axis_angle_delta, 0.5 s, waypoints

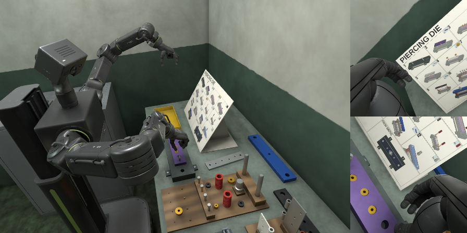R 448 -83 91, -1 -3 -100, 94 33 -2, 22, tips 13 22 105, 20 57 106, 5 57 105, -8 34 55, -18 33 50. L 500 329 334, 0 0 -100, -100 0 0, 65, tips 13 0 104, 20 -78 105, 5 -78 105, -8 -34 56, -18 -33 50. Base. Camera 357 -743 680, 11 83 -54, 98 -19 -9

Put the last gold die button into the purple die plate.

right position: 3.3 -10.9 -0.6; rotation: -0.16 0.05 -0.99 35.6; gripper: 2.2; thumb: 0.0 0.0 0.0; index: 0.0 -0.1 -0.1; middle: 0.0 0.0 0.0; little: -0.1 0.0 -0.1
left position: 0.0 0.0 0.0; rotation: -0.09 1.00 0.05 0.1; gripper: 6.5; thumb: 0.0 0.1 0.0; index: 0.0 -0.1 0.0; middle: 0.0 0.0 0.0; ring: 0.0 0.0 -0.1; little: 0.0 0.0 -0.1
base: 0.0 0.0 0.0
